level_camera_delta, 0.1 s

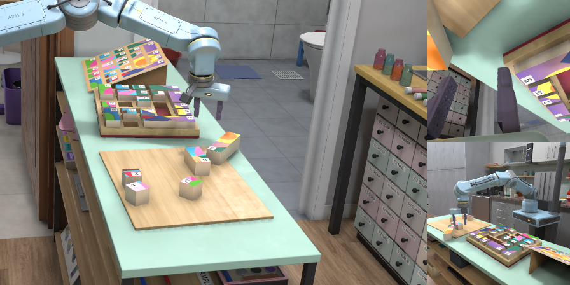R 26 667 1796, 3 99 15, -98 1 17, 48. Base. Camera 763, 4 39 92, 100 -10 0

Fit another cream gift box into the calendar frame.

R527501455506516498501 B500500500
